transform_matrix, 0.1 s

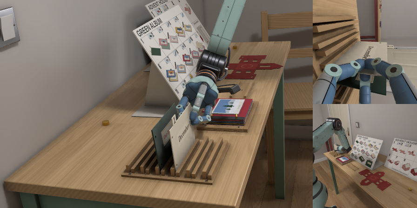R 419 514 80, -2 97 -25, 57 22 80, 0, tips 0 -7 146, 6 2 146, -7 5 147. Base. Camera 107 1459 503, 36 -86 -35, -93 -35 -11
matrix: -0.825 0.565 -0.023 0.419 0.121 0.215 0.969 0.514 0.553 0.796 -0.246 0.080; gripper: 0.000; thumb: 0.000 -0.007 0.146; index: 0.006 0.002 0.146; middle: -0.007 0.005 0.147
base: 0.000 0.000 0.000

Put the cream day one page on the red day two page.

matrix: -0.825 0.565 -0.023 0.419 0.120 0.215 0.969 0.513 0.552 0.797 -0.246 0.084; gripper: 0.021; thumb: 0.000 0.013 0.133; index: -0.018 -0.011 0.126; middle: 0.019 -0.011 0.126
